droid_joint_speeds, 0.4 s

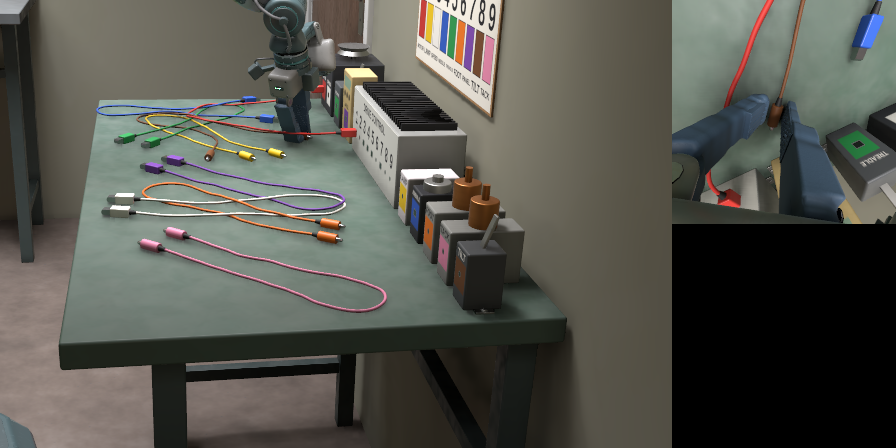R joints 17 61 60 19 51 22, 775 -168 14, 23 19 -95, 73 61 30, 20. Torso joints 137. Base. Camera 42 -1801 520, 42 83 -36, 90 -43 4

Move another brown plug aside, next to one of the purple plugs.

[0.00, -0.01, 0.03, 0.00, -0.02, 0.00, 0.76, 0.000, 0.000, 0.000, 0.000]
